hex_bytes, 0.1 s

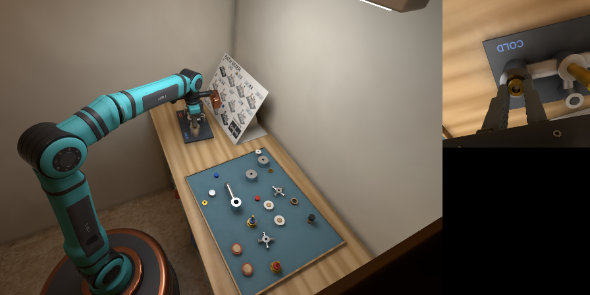R -127 734 863, 0 100 0, -29 0 96, 20. Camera 825, 0 73 69, 100 0 0

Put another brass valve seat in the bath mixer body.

800801810800800800E86
